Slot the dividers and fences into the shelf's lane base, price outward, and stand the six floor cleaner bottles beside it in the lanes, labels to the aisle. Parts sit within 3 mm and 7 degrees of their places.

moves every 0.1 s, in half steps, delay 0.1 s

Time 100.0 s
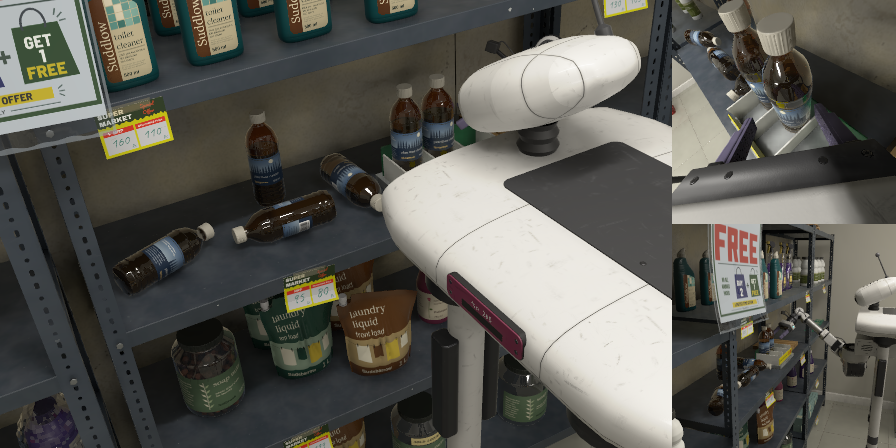C533 R548684631420558514518500598081e612699546

R451492413500522504500
R426494418500520504500
R402496431500520504500
R383496442502520506500
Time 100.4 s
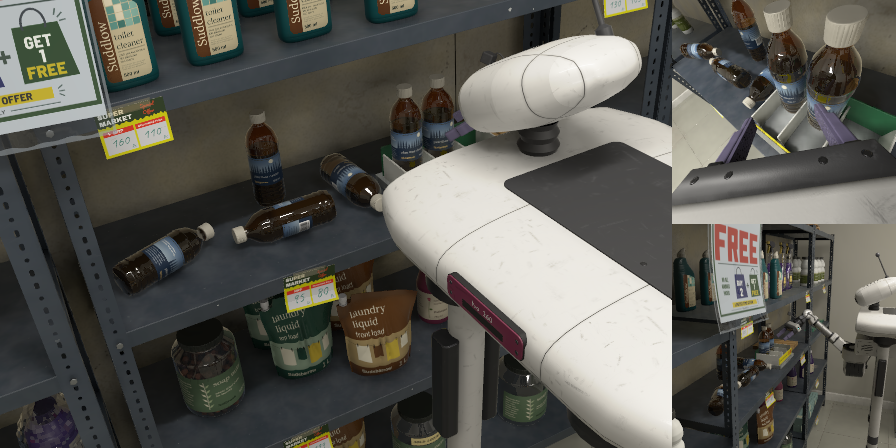C533 R537682614422556527533500595081e619704535

R368496455502518506500
R363496471502518506500
R361496486502516506500
R360494498504516506500
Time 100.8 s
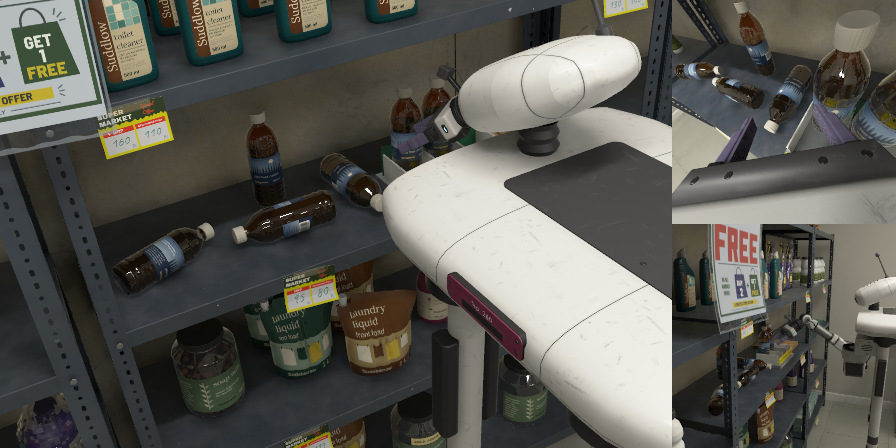C533 R511681605424553538545500589081e616698541

R359494510504518506500
R359494518504518506500e426444576
R360494524506518506500e410452579
R362494531506518506500
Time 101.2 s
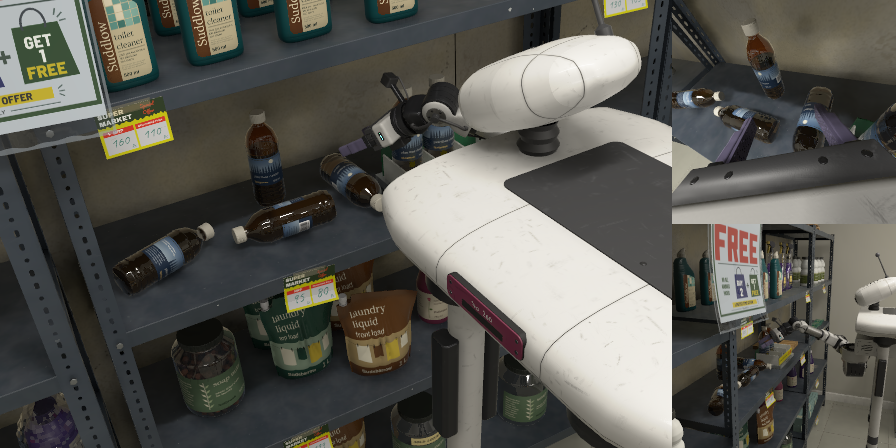C533 R483680607427549548555501583081e602687555

R366494533506518506500
R372494531504516504500
R396496526504514504500
R425496520504510502500
